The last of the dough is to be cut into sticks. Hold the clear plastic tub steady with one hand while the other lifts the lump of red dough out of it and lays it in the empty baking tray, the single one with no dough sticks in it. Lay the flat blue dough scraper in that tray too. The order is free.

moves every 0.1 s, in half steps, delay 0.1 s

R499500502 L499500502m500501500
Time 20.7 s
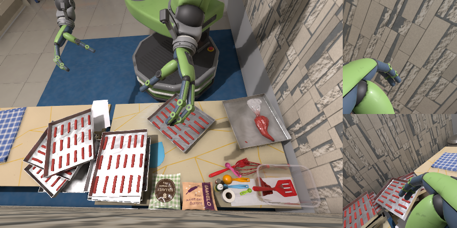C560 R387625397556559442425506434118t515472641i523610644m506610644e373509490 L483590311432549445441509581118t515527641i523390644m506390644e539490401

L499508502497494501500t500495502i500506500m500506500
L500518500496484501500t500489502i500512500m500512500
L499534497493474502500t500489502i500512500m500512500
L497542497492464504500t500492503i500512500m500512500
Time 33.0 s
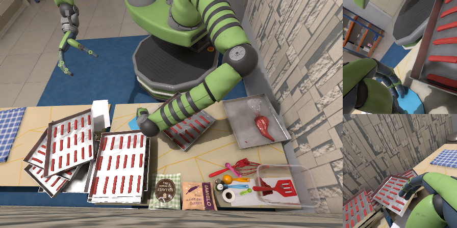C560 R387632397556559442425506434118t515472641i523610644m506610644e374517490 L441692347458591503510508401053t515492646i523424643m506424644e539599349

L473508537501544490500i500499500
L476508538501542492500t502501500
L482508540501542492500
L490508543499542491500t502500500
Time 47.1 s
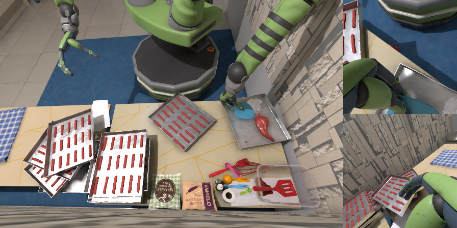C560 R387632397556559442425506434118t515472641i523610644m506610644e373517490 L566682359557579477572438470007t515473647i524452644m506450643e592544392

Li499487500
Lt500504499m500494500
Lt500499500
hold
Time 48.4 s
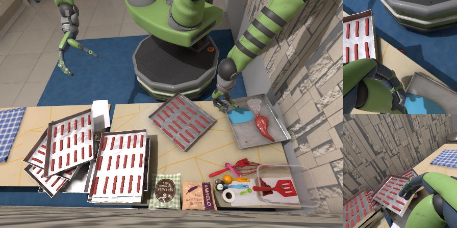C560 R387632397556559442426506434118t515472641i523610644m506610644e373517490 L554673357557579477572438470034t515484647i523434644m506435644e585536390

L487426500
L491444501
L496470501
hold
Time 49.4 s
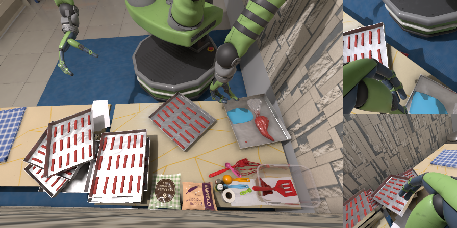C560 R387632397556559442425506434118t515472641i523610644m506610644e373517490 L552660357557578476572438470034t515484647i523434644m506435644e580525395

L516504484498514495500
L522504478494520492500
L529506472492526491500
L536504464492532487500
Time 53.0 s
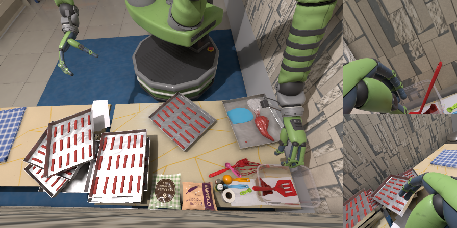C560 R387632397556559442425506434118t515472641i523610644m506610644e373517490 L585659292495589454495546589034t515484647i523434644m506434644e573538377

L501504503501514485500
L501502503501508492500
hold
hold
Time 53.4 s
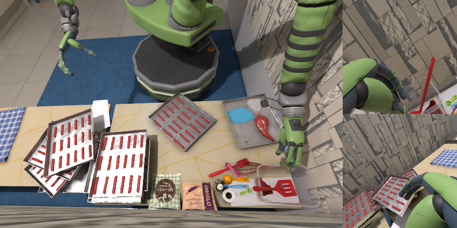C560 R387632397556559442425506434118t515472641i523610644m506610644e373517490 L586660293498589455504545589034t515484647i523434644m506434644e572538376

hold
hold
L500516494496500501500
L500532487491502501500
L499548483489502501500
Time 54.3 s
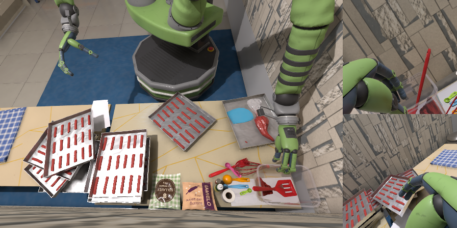C560 R387632397556559442425506434118t515472641i523610644m506610644e373517490 L585671288497586449504551586034t515484647i523434644m506434644e575551371

L499542496
L499540496
L501536496
L499522496
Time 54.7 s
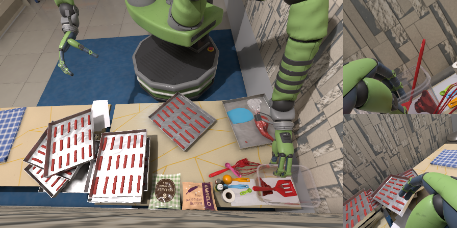C560 R387632397556559442425506434118t515472641i523610644m506610644e373517490 L585679287497586449505551586034t515484647i523434644m506434644e576558369

hold
L500502500
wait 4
L501498503
hold
hold
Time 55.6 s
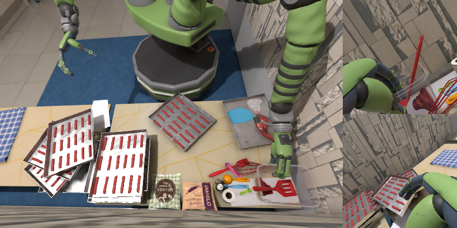C560 R387632397556559442425506434118t515472641i523610644m506610644e373517490 L585680286497586449504551586034t515484647i523434644m506434644e576559369

hold
L500502500t500498500i500503500m500503500
L501504498t500496500i500505500m500505500
L501506498t500496500i500505500
L501506498t500496500i500505500m500505500
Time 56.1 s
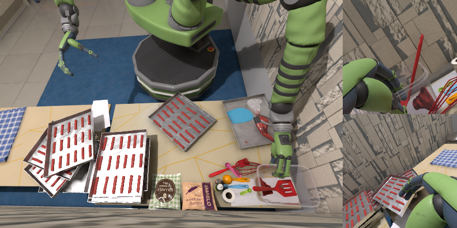C560 R387632397556559442425506434118t515472641i523610644m506610644e373517490 L586680286497586449504551586027t515481647i523438644m506439644e576560369

L499506497t500496500i500505500m500505500
L499506497t500496500i500505500m500505500
L500504500t500496500i500505500m500505500
Lt500496500i500505500m500505500
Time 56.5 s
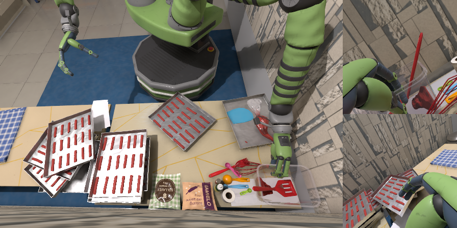C560 R387632397556559442425506434118t515472641i523610644m506610644e373517490 L585682286497586449504551586016t515476647i523444644m506445644e576561368

Lt500496500i500505500m500505500
Lt500496500i500505500m500505500
Lt500496500i500505500m500505500
Lt500496499i500505500m500505500
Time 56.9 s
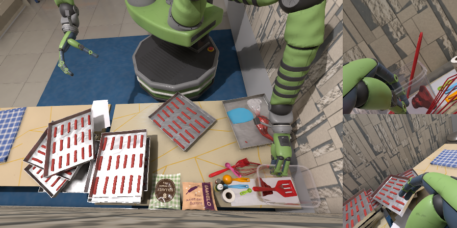C560 R387632397556559442425506434118t515472641i523610644m506610644e373517490 L586682286497586449504551586005t515471647i523451644m506452644e576561368

Li500505500m500504500
Lt500496500i499503498m500502499
Lt501482499i497510494m499505496
Lt502469496i496516490m499509494
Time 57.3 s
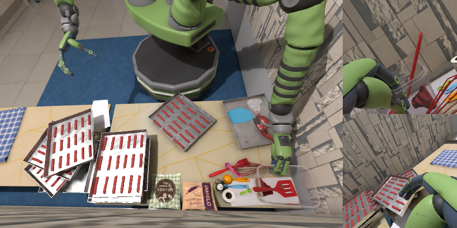C560 R387632397556559442425506434118t515472641i523610644m506610644e373517490 L586682286497586449504551586001t515470646i522454643m506453644e576561368

Lt503465495i496518490m499510494
Lt503465494i495519490m500512494
hold
Lm499514493
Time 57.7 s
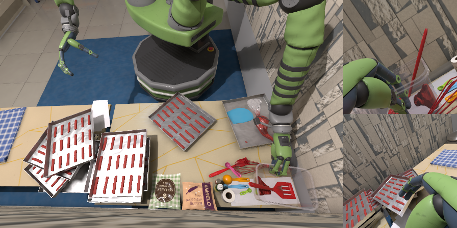C560 R387632397556559442425506434118t515472641i523610644m506610644e373517490 L586682286497586449504551586000t514468646i528457642m508452645e576561368

Lt504465494i491515492
hold
hold
L500492500
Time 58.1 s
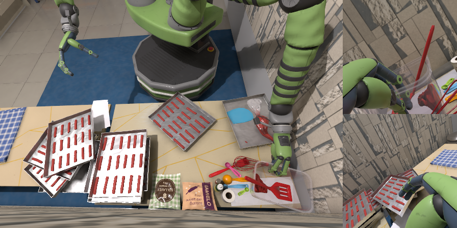C560 R387632397556559442425506434118t515472641i523610644m506610644e373517490 L586682286497586449504551586000t514468646i527457643m506452645e576561368

L499482502t506465494m499516491
L499474502
L499472502i491516491
L501474503
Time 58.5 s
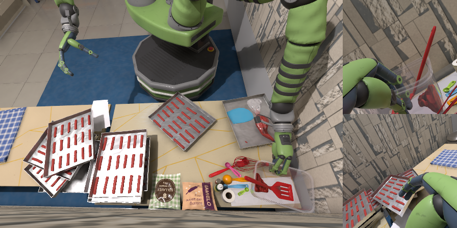C560 R387632397556559442425506434118t515472641i523610644m506610644e373517490 L585678286497586449504551586000t514468647i526456643m509452645e576557369

L501476503
L501482503t508466494i496518490
L499492502
hold
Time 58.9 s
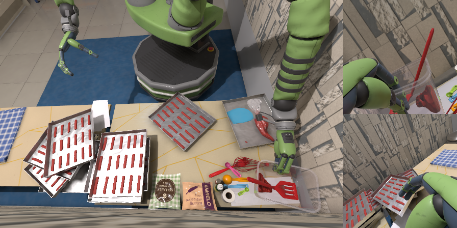C560 R387632397556559442425506434118t515472641i523610644m506610644e373517490 L586675286497586449504551586000t513468646i524456643m509452645e575554370

hold
L501478503497500501500
L502456505498498506500t509465494m496516490
L501434509497496508500
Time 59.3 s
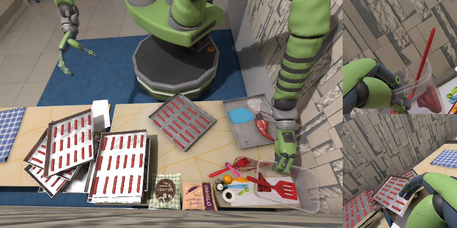C560 R387632397556559442425506434118t515472641i523610644m506610644e373517490 L586671286496586449504552586000t514468646i524456643m508452645e575552371

L493434515499494508500
L464450530498490506500
L435472548499488504500
L415490562499484502500
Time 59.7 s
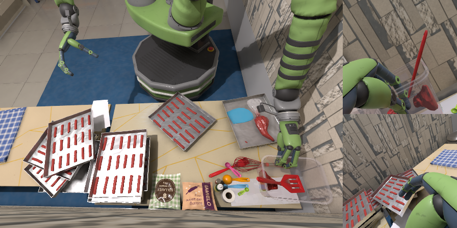C560 R387632397556559442425506434118t515472641i523610644m506610644e373517490 L580662291496585448497552585000t514468646i525455644m504453644e572541374

L412498565500484500500
L408502566500482500500
L408502566500482500500
L408502566500482500500
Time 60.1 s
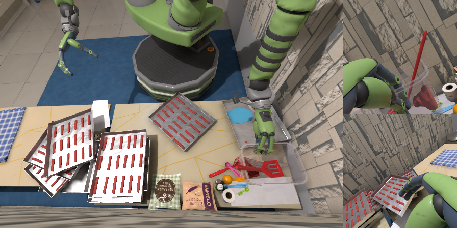C560 R387632397556559442425506434118t515472641i523610644m506610644e373517490 L563662304502585448487552584000t515468646i525455644m504453644e566536372

L408500566500484500500t509465494i493519489
L408502566500484500500
L408502566500484500500e468512476
L409504564500482500500e468522470
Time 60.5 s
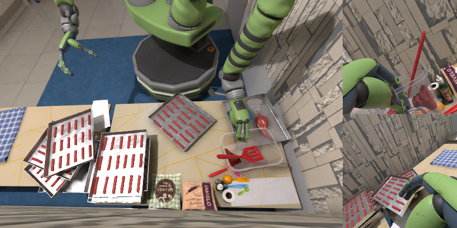C560 R387632397556559442425506434118t515472641i523610644m506610644e373517490 L547662316507585449477552583000t515468646i524455644m504454644e559537368

L411508563500484500500e464532464
L428520551501486498500e467546461
L447536537501490498500
L470550521498494499500
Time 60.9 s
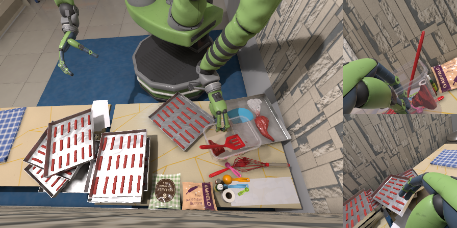C560 R387632397556559442425506434118t515472641i523610644m506610644e373517490 L533665326513586450470551580000t515468646i524455644m504454644e554546361

L483558511498496499500
L492560506
L492554504
L495542502
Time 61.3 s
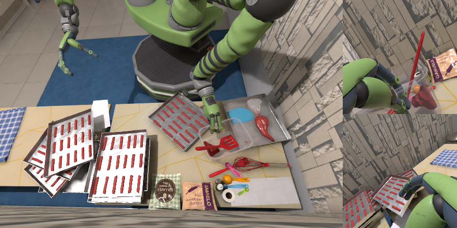C560 R387632397556559442425506434118t515472641i523610644m506610644e373517490 L530676327514585450469552580000t515468646i524455644m504454644e552559355

L497528503
L499520502
L501518503
hold
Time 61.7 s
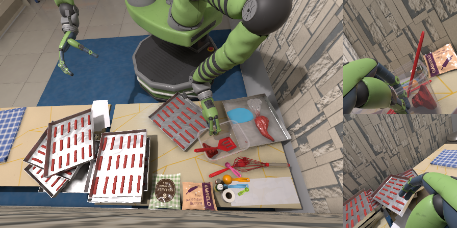C560 R387632397556559442425506434118t515472641i523610644m506610644e373517490 L530681327514585450469552580000t515468646i524455644m504454644e551564354

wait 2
Ri500501500
Rt514511504i501509497m500504500 Lt507465494i494520488
Rt554545500i501519493m500518499
Rt573584481i503539480m499540493
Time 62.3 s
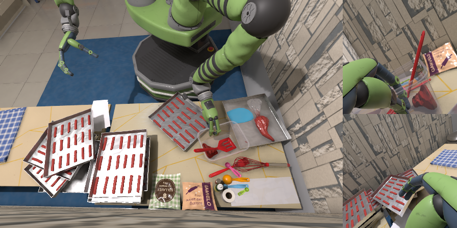C560 R387632397556559442425506434118t524478643i524616642m506613644e373517490 L530681327514585450469552580000t514468646i522455644m504454644e551565354

Rt551610455i503537477m498547484
Rt500604445m498538481 L499500502500498500500
Rt473568462i501511489m499521484 Li496519489m501515490
Ri500508492m500511489
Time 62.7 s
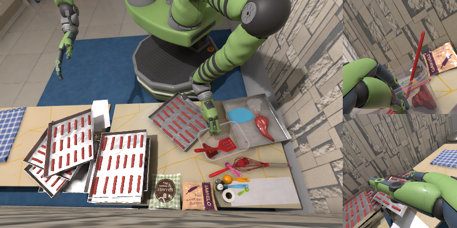C560 R387632397556559442425506434043t585604593i527656619m504667627e373517490 L530681327514586450468552580000t514468646i522455644m504454644e551565354

Rm500505494
Rt493503499 L500500500t505473496i493515491m500511493
Lt501491500i496505498m499504498
Lt500501500i501500500m499500500
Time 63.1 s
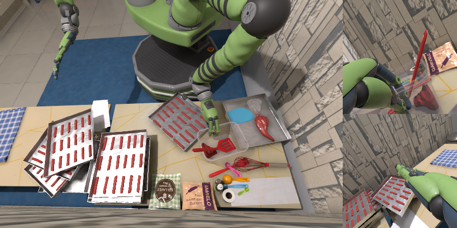C560 R387632397556559442425506434032t563621585i527663612m504674619e373517490 L530681327514586450468552580000t514469646i521454644m506454644e551565354

Li504499500m499499500
Lt500501500i501498499m500498499
Lt500501500i500498499m500497499
Lt500505501i500493500m500493500
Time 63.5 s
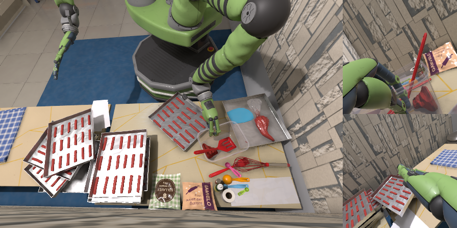C560 R387632397556559442425506434032t562622585i527663612m504674619e373517490 L530681327514585450468552579004t514471646i524452644m505451644e551565354

Lt500513500i500485500m500487500
Lt501514500i500484500m500486500
Lt500508500i499490500
Lt500501500m501496500
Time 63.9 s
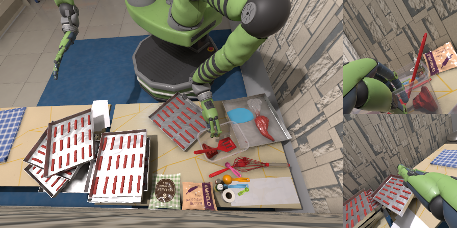C560 R387632397556559442425506434032t562622585i527663612m504674619e373517490 L530681327514585450468552579032t515484647i524437643m505437644e551565354

hold
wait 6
R502502501
R514506496498492506500
R530512491495484513500
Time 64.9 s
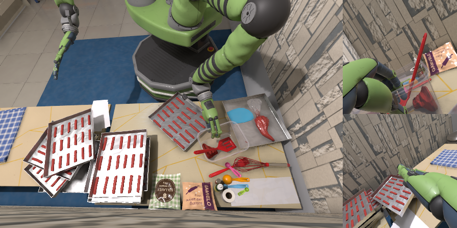C560 R387632397556559442426506433032t562622585i527663612m504674619e374517490 L530681327514585450468552579033t515483647i524436644m506435644e551565354

R548520484493476521500
R557524481490472524500 L499498502
R562528479489470526500 L499482504
R566528480491468527500 L498462506
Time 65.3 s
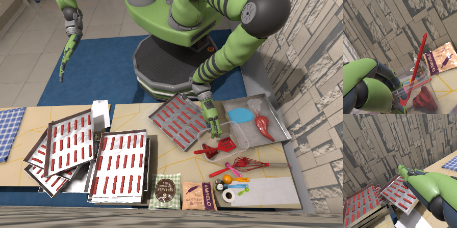C560 R396636394556564448437493423032t562622585i527663612m504674619e375520482 L530681327514585450468552579033t515483647i524436644m506435644e551564354

R566528480491468527500 L497442508e506436519
R566526480491468527500 L497432509
R566526480489468526500e533514452 L497430508501494503500
R566526480489468526500 L497434503502488505500
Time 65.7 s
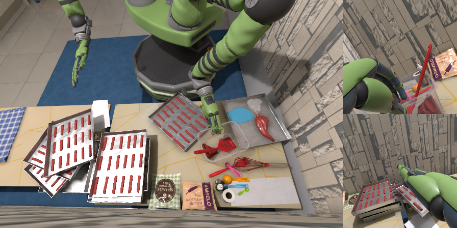C560 R409641390554572456457479412032t562622585i527663612m504674619e380524473 L530670329514585450468552579033t515483647i524436644m506435644e552552358

R568528479489468526500 L495450496503476510500
R569530477491468527500 L494466492504468512500
R572530474491468527500 L493480489506464513500
R577530473491468527500 L493484489506462513500
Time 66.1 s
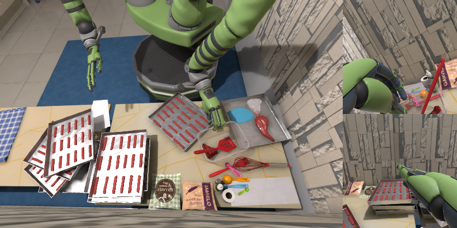C560 R421647386550578463481468407032t562622585i527663612m504674619e387528464 L529662328516588455452547574033t515483647i524436644m506435644e550542361

R584532471490468528500e560516449 L493484489506462515500e494474511
R589534469488468528500e569518445 L493484489507462515500
R595538463489468526500e576524445 L496486488507462515500
R600542460489470526500e579528447 L494486487506462515500
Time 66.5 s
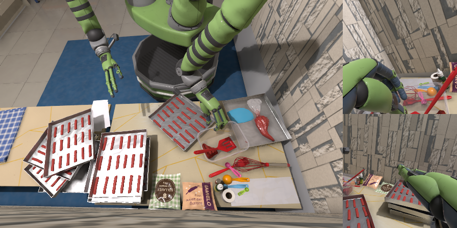C560 R437653380543584468508461408032t562622585i527663612m504674619e399532453 L528659326518591463431538562033t515483647i524436644m506435644e549538363

R608542456492470525500e585530449 L494484487506462513500
R608542455492472525500e588532452 L494484487506462513500
R609542453493476521500e589536456 L496484488508462513500
R607544452492478518500e589540461 L496486488507462515500
